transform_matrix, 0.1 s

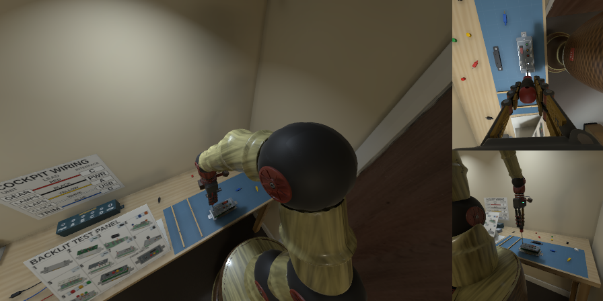R 419 64 1067, 0 0 -100, -100 0 0, 31. Base. Camera 49 158 1779, 64 -30 -71, -43 -90 0
matrix: 0.004 -1.000 0.000 0.419 -1.000 -0.004 -0.001 0.064 0.001 0.000 -1.000 1.067; gripper: 0.031
base: 0.000 0.000 0.000

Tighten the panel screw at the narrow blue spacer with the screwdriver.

matrix: 0.478 -0.879 -0.001 0.417 -0.879 -0.478 0.001 0.064 -0.002 0.000 -1.000 1.067; gripper: 0.022
